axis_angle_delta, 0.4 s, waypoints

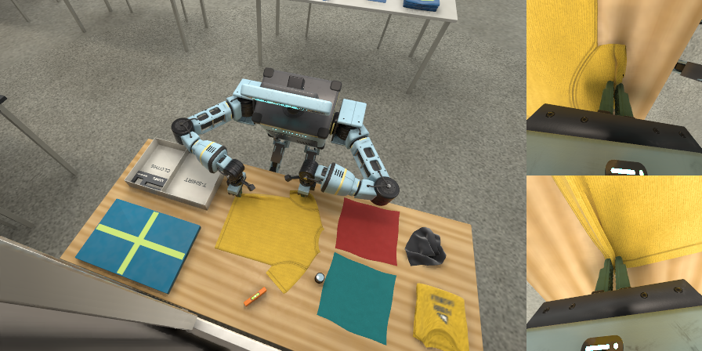R 453 -166 15, 0 1 -100, 100 -1 0, 7. L 355 133 15, -1 0 -100, -100 1 1, 5. Base. Camera 991 163 1136, -51 -19 -84, -32 95 -2

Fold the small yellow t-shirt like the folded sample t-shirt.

right position: 0.5 0.0 -0.1; rotation: 0.20 0.98 -0.01 0.1; gripper: 0.2
left position: 0.6 0.0 -0.3; gripper: 0.0
base: 0.0 0.0 0.0
